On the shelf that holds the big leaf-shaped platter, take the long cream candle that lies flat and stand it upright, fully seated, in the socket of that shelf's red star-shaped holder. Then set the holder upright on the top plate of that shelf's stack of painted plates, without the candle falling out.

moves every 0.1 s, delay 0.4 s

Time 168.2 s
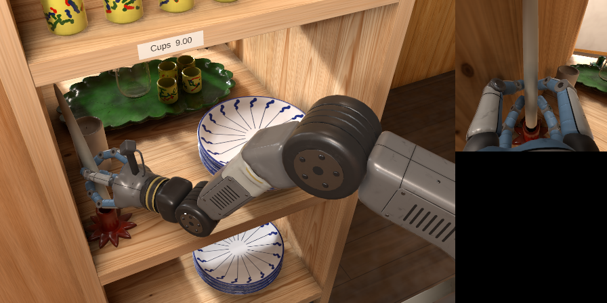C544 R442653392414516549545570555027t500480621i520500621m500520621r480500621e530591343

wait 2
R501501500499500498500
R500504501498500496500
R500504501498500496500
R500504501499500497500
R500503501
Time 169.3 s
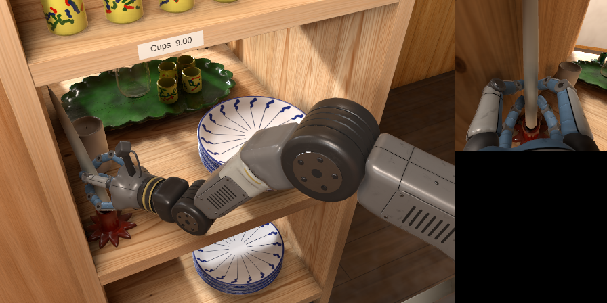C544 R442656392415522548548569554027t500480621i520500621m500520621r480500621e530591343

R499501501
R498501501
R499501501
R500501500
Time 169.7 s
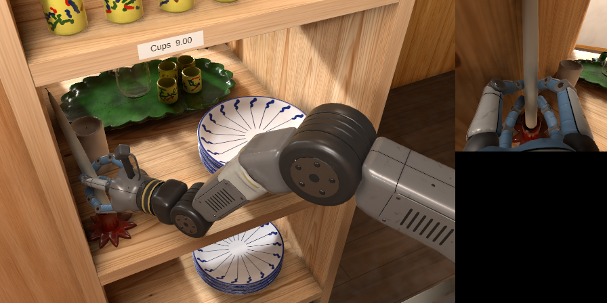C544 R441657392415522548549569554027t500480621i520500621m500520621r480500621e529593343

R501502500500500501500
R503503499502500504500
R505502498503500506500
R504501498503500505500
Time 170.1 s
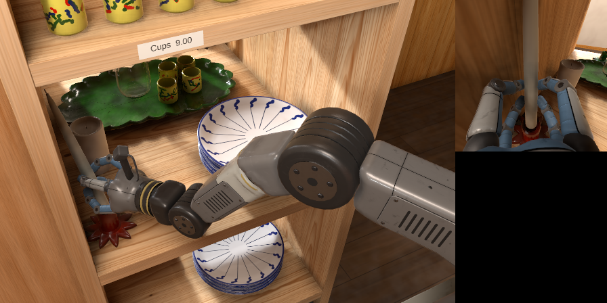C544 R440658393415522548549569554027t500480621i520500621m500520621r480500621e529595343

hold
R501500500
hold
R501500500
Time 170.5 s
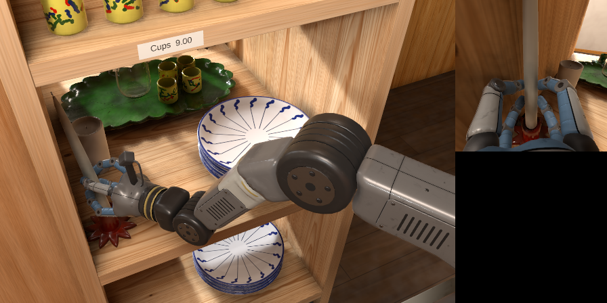C544 R441659392414517549545570556027t500480621i520500621m500520621r480500621e529597343

R503501499502500504500
R505502498504500508500
R506503497504500509500
R505504498504500508500
R504506498504500506500
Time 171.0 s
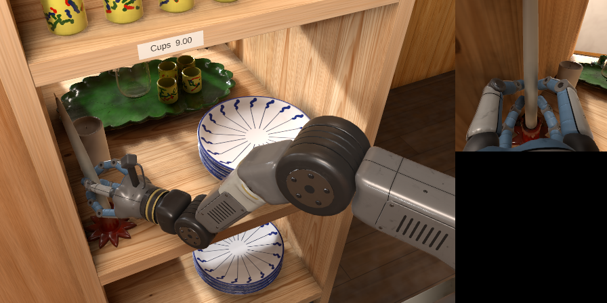C544 R442660392414514549544570557027t500480621i520500621m500520621r480500621e529598343

R504507498503500504500
R502508499
R501509500500500501500
R501508500
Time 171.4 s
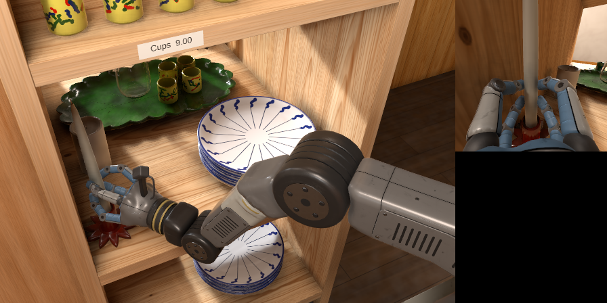C544 R444661391413500549535571561027t500480621i520500621m500520621r480500621e528604344

R501506500
R500504500
hold
hold
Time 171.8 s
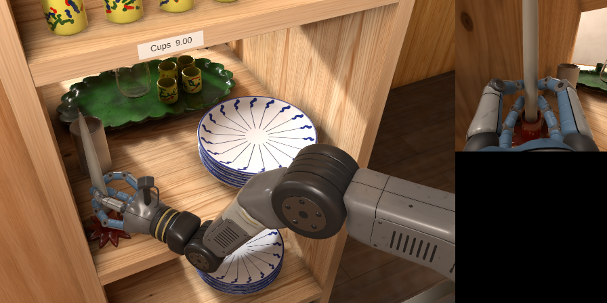C544 R444664391413497549533571563027t500480621i520500621m500520621r480500621e528609344

R501501500t500514493i478499488m499478488r522499488
R501500500t500505498i492500497m500492497r508500497
Rt500499500i501500500m500501500r499500500
R501501500500500499500t500497500i503500500m500503500r497500500
R501506500498500496500t500496500i504500500m500504500r496500500
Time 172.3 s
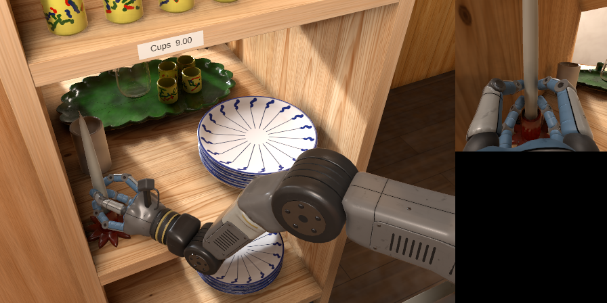C544 R444665391413496549533571563027t500480621i520500621m500520621r480500621e528611343

R500512500495500491500t500482501i519500501m500519501r481500501
R500515500493500489500t500476500i525500500m500527500r474500500
R500514500493500488500t500483501i519500501m500520501r480500501
R501515500494500488500m500513500r487500500
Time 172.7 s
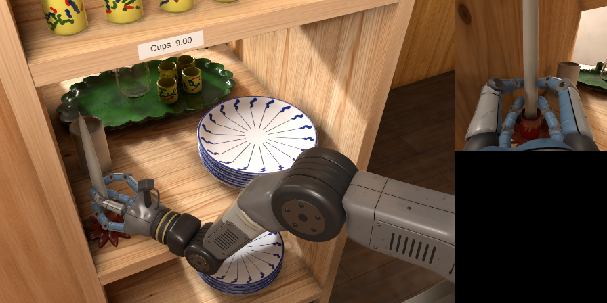C544 R444665391413497549533570563032t500477622i522500622m500522622r478500622e528611344

R500510500495500491500i502500500m500503500r497500500
R500505500497500495500m500499500r501500500
hold
R501499500
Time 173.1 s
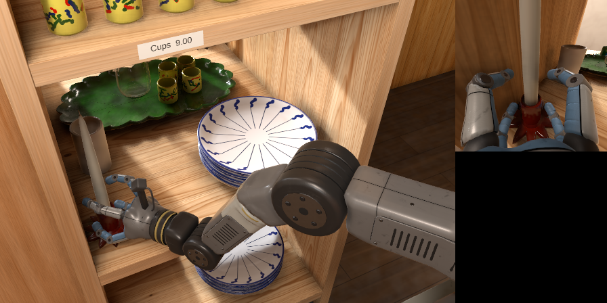C544 R444673391414517549545570556076t500455623i544500623m500545623r455500623e528608344

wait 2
R501501500t500504500i497500500m500496500r504500500
R501502500t500506500i492500500m500492500r508500500
Rt500504500i495500500m500496500r504500500
Rt500512500i488500500m500488500r512500500
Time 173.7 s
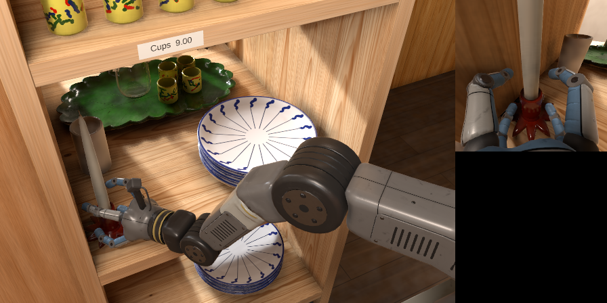C544 R444675391416524548550568553077t500455623i544500623m500545623r455500623e528607344

Rt500512500i488500500m500488500r512500500
Rt500512500i488500500m500488500r512500500
R500499500t500513500i488500500m500488500r512500500
R500499500t500512500i488500500m500501500r499500500
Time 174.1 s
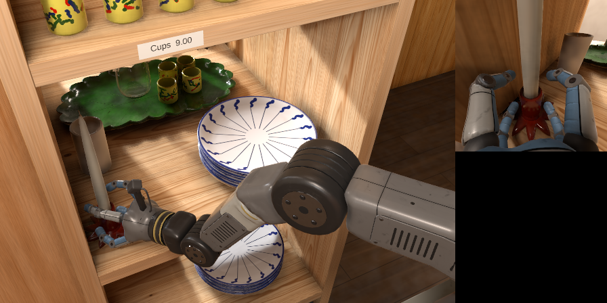C544 R444676391416524548550569553067t500460623i539500623m500540623r460500623e528607344

Rt500505499i495500499m500493498r507500498
Rt500507495i487500494m500480492r520500492
Rt500515490i478500486m500467484r532500484
Rt500518489i475500484m500465482r535500482
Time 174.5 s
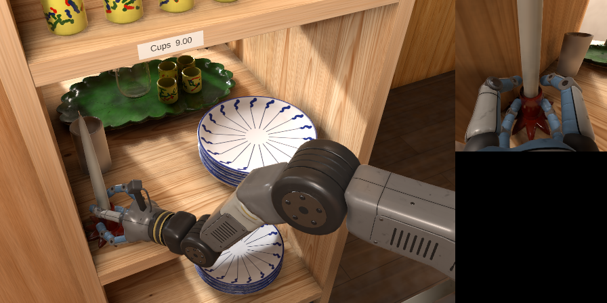C544 R444676391416524548550568553045t500474623i527500623m500532624r468500624e528608344

Rt500516491i477500486r533500483
Rm500467484
R501499500500500500500
hold
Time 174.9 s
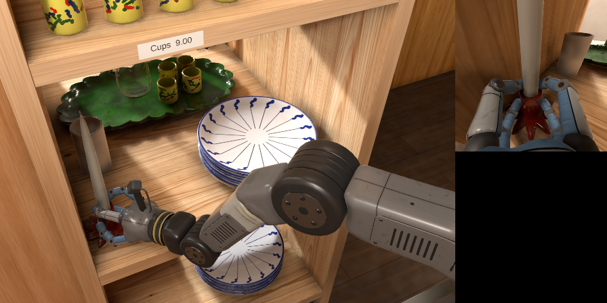C544 R444677391416524548550568553038t500479622i520500621m500530623r470500623e528608344

hold
R502488501
R503476502
R504464503500501501500i479501488m499467483r533501483
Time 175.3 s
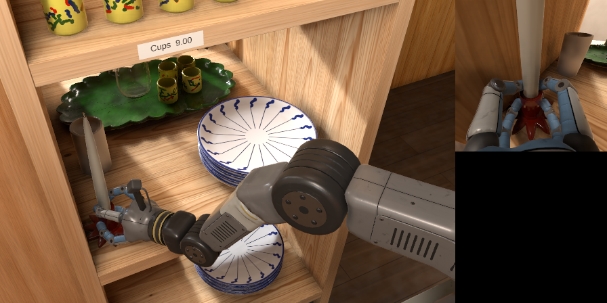C544 R444676391416524548550568553036t500480621i520500621m500530623r470500623e528607344

R507460504i479501488m499467483r533501483
R515463510500503500500i479501488m498467483r533501483
R524471517500505500500i479501488m498467483r533501483
R530480521500506500500t500514493i479502488m498467483r533502483
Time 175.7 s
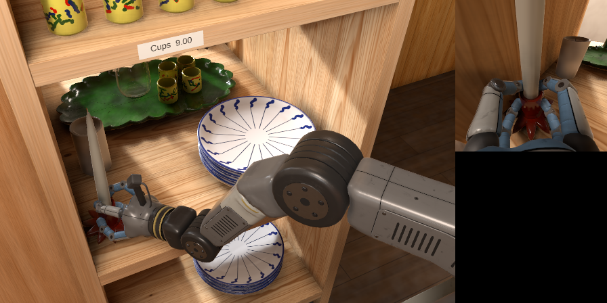C544 R445672391416525548550568553036t500481621i519500620m500530623r470500623e528603344

R534487524500507500500i479502488m498467483r533502483
R535491524500508500500i479502488m498467483r533502483
R535494524500508500500i479502489m498467483r533502484
R535496524500508500500i479502489m498467483r533502484
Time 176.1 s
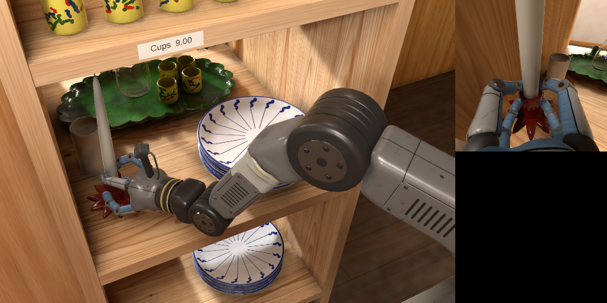C544 R451658395418525552553568551036t500481621i519500620m500530623r470500623e532588345

R536497525500508500500i479502489m497467483r533502483
R536498525500508500500i479502489m497467483r533502483
R535499524500508500500i479502489m497467483r533502483
R535498524500508500500i479502489m497467483r533502483
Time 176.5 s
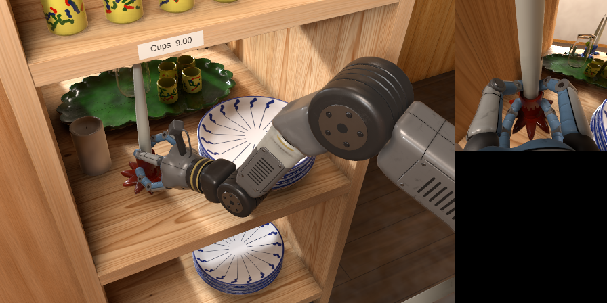C544 R464654404423525559557568545036t500481621i519500620m500530623r470500623e538581349

R535498524500508500500i479503489m497467483r533503483
R536499524500509500500i479503489m497467483r533503483
R536499524500509500500t500513493i480503489m497467483r533503483
R535499525500508500500i480503489m497467482r533503483
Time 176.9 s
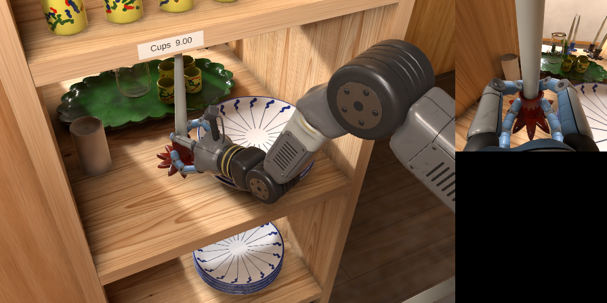C544 R481654416432525569563568537036t500480621i519500621m500530623r470500623e544579354

R535500524499508500500i480503489m497467482r533503483
R533501522499508500500i480503489m497467482r533503483
R530501520500508500500i480503489m496467482r533503482
R525502517500507499500i480503489m496467482r533503482
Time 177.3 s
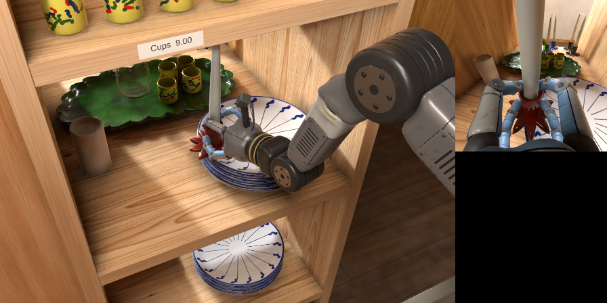C544 R497654427441526576567568529036t500480621i519500621m500530623r470500623e550578359

R521504514500505499500i480503489m496467482r533503482
R516504511500504500500t499513494i480503490m496467483r533503483
R511503507i480503490m496467483r533503483
R506501503t499513494i480503490m496467482r533503483
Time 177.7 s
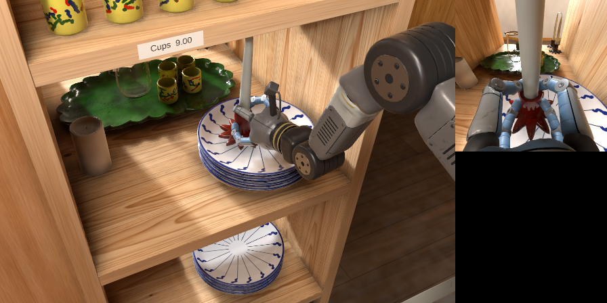C544 R511655437450526583570569520036t500480621i519500621m500530623r470500623e556578363

R503500501500501500500i481503489m496467482r533503482
Ri481503489m496467482r533503482
Ri481504489m496467482r533503482
Rt499513494i481504490m496467482r533503483
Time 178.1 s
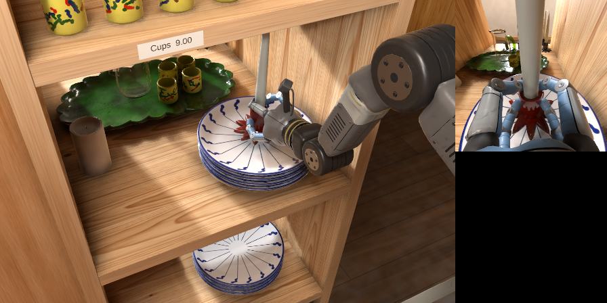C544 R518657442455527585571568516036t500480621i519500621m500530623r470500623e559580366

Ri481504490m496467482r533503482
R500499500t499512494i481504490m496467482r533504482
R497500501t499512494i481504490m496467482r533504482
R495501502500499500500t499512494i482504490m495467482r533504482
R496504502t499512494i482504490m495467482r533504482
R498507501t499512494i482504491m495467482r533504482
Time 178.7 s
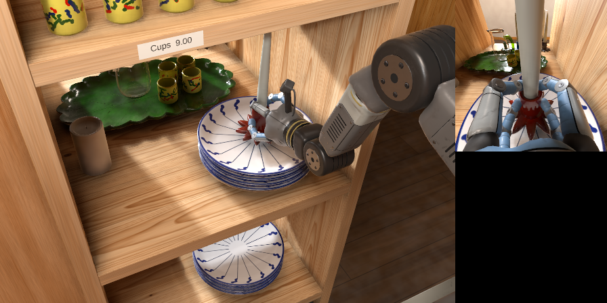C544 R519657442456527586572568515036t500480621i519500621m500530623r470500623e559580366

R499509499t499512494i482504491m495467482r533504482
R500508499t499512494i482504491m495467482r533504482
R500507499t499512494i482504491m495466482r533504482
R500505500t499512494i482504491m495466482r533504482
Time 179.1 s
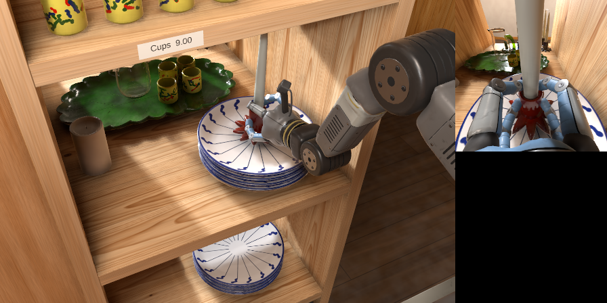C544 R518658443455527585571568516036t500480621i519500621m500530623r470500623e558582366

R501505499t499512494i482504490m495466481r533504482
Rt499512494i482504490m495466481r533504482
Rt499512494i482504490m495466481r533504482
Rt499512494i482504491m495467482r533504482
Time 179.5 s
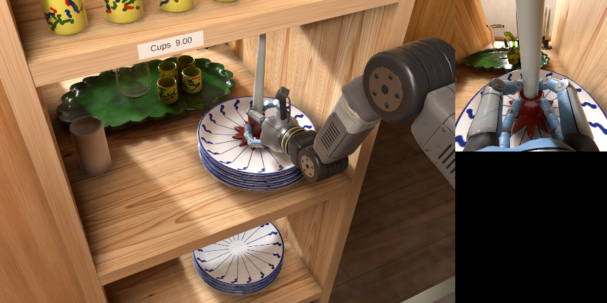C544 R517662443455527585571568516036t500480621i520500621m500530623r470500623e558586367

Rt499509496i486502493m498474488r526502488
R501504499t500503499i495501498m498490497r510501497
R501503499t500499500i501500500m500501500r499500500
Rt500497500i503500500m500503500r497500500
Rt500496500i504500500m500505500r495500500
Rt500479501i521500501m500517500r483500500
R500499500t500475501i525500501m500523499r477500499
Rt500481501i520500501m500514500r486500500
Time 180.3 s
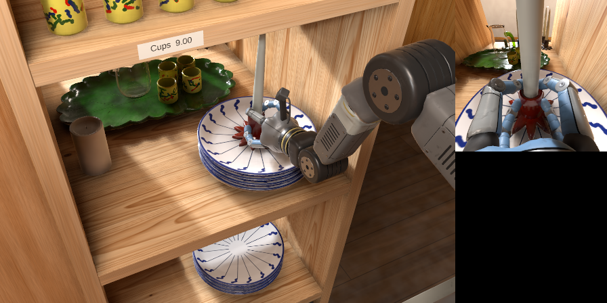C544 R517662443455526585571568516040t500478622i521500621m500531623r469500623e558586367

R501498499m500503500r497500500
R504497493
R507495486
R511493479r502500500
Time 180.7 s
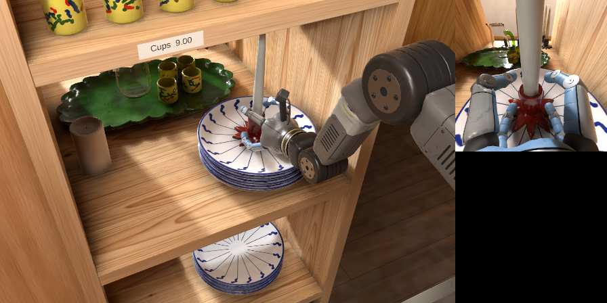C544 R517663443455527585571568516077t500458623i540500623m500548623r452500623e558586368

R514491474
R517488469498500499500
R518486466496500498500
R519485466494500497500
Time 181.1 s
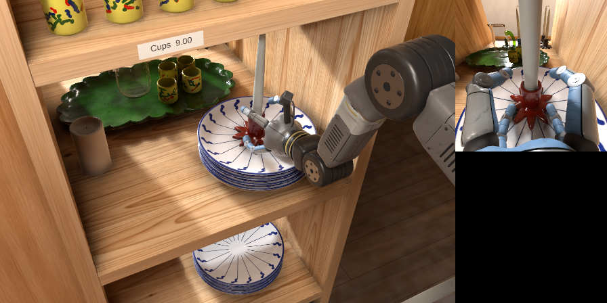C544 R519662439455527585571568516081t500453623i546500623m500548623r452500623e558584367

R518484468493500496500
R515485472492500495500
R513487476492500496500
R511489479493500496500
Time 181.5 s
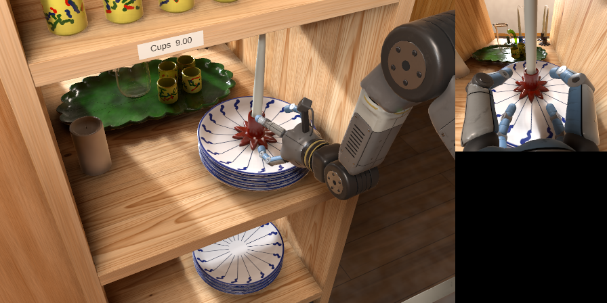C544 R527657425456531584573567513081t500453623i546500623m500547623r453500623e560574363

R509492483494500497500
R505495490496500498500
hold
hold
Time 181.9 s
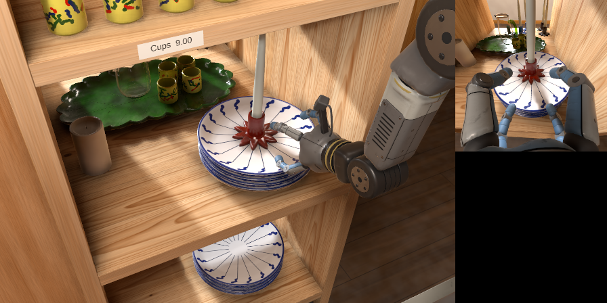C544 R533651413458543580577564506081t500453623i546500623m500547623r453500623e564561355

hold
hold
hold
R500499501
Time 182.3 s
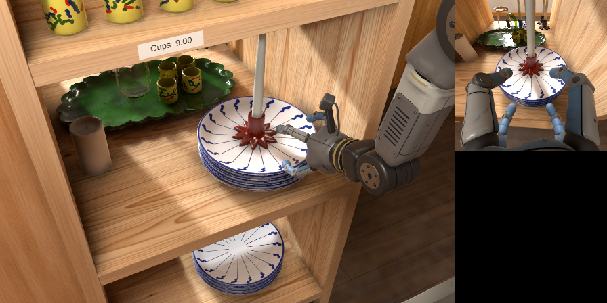C544 R535650410459548578578562503081t500453623i546500623m500547623r453500623e566556351

hold
hold
hold
hold
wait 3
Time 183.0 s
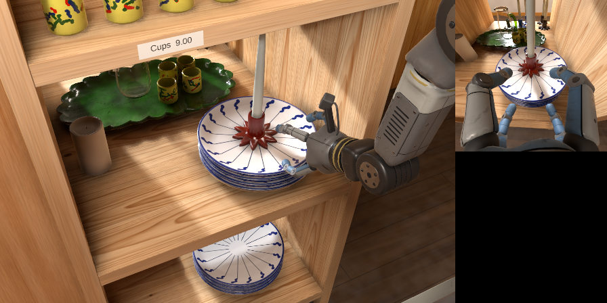C544 R535650410459548578578562503081t500453623i546500623m500547623r453500623e566556351

hold
hold
hold
hold
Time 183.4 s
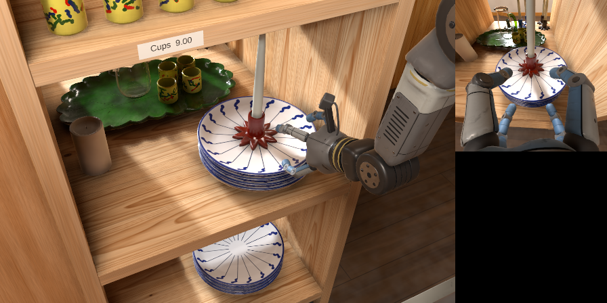C544 R535650410459548578578562503081t500453623i546500623m500547623r453500623e566556351

hold
hold
hold
hold
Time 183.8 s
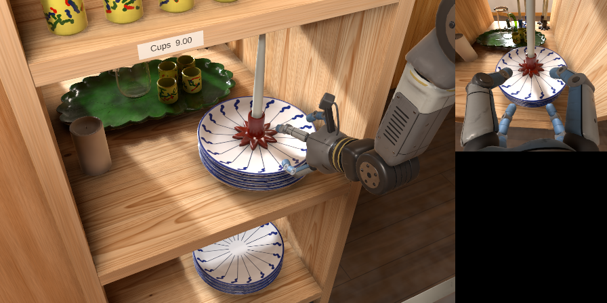C544 R535650410459548578578562503081t500453623i546500623m500547623r453500623e566556351

done
